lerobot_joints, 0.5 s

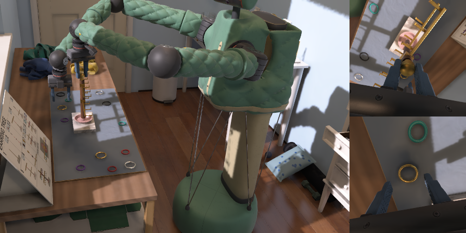R joints 105 27 -123 84 106 -66 -40, 892 -134 64, 0 -1 -100, -100 0 0, 62. L joints 106 30 -99 96 103 -87 -5, 801 42 263, 0 0 -100, 94 34 0, 26. Torso joints 618. Base. Camera 933 1677 973, -30 -82 -49, -95 30 8
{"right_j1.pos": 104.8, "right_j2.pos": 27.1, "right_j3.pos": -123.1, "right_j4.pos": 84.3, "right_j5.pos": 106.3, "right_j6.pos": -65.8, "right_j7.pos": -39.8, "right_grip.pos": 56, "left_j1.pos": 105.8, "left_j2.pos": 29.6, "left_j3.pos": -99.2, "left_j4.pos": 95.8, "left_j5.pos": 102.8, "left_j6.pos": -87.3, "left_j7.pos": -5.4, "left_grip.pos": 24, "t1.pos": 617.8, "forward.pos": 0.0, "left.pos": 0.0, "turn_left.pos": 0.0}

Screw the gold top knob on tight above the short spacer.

{"right_j1.pos": 104.9, "right_j2.pos": 27.1, "right_j3.pos": -123.1, "right_j4.pos": 84.3, "right_j5.pos": 106.3, "right_j6.pos": -65.8, "right_j7.pos": -39.7, "right_grip.pos": 56, "left_j1.pos": 102.9, "left_j2.pos": 29.9, "left_j3.pos": -95.4, "left_j4.pos": 95.9, "left_j5.pos": 100.6, "left_j6.pos": -89.4, "left_j7.pos": -66.5, "left_grip.pos": 17, "t1.pos": 618.4, "forward.pos": -0.1, "left.pos": -0.1, "turn_left.pos": 0.0}
